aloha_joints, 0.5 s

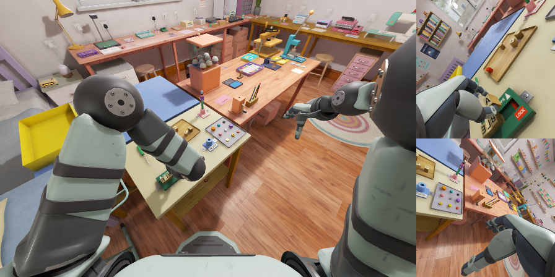R joints 159 -16 -42 118 -44 -12 -3, 478 -295 270, 0 0 -100, 100 0 0, 81, tips 13 -10 103, 18 89 104, 3 90 105, -11 90 102. L joints 128 -8 42 127 71 8 73, 430 151 74, 9 10 -99, -73 -67 -14, 10, tips 13 -24 104, 13 -55 105, 6 -38 53, -9 -36 47. Torso joints 688. Camera 130 -1 617, 64 0 -77, 0 -100 0
[2.230, -0.136, 0.729, 2.211, 1.235, 0.133, 1.276, 0.12, 0.013, -0.024, 0.104, 0.013, -0.055, 0.105, 0.006, -0.038, 0.053, -0.009, -0.036, 0.047, 2.782, -0.284, -0.738, 2.062, -0.767, -0.206, -0.059, 1.00, 0.013, -0.010, 0.103, 0.018, 0.089, 0.104, 0.003, 0.090, 0.105, -0.011, 0.090, 0.102, 0.688]

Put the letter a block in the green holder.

[2.177, -0.174, 0.710, 2.204, 1.242, 0.143, 1.346, 0.00, 0.014, -0.034, 0.101, 0.015, -0.044, 0.102, 0.006, -0.038, 0.053, -0.009, -0.036, 0.047, 2.782, -0.284, -0.739, 2.063, -0.767, -0.206, -0.060, 1.00, 0.013, -0.010, 0.103, 0.018, 0.089, 0.104, 0.003, 0.090, 0.105, -0.011, 0.090, 0.102, 0.688]
